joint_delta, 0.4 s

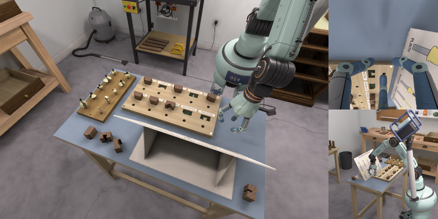R joints -1 23 101 -13 43 36, 490 -32 70, 7 -15 -99, 89 -44 13, 43, tips 0 -29 147, 26 15 147, -26 15 146. Torso joints 215. Base. Camera 912 -146 612, -57 -23 -79, -36 93 -1

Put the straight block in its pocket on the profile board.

R390577375478547460499t500500500i500500500m500500500 B500500500
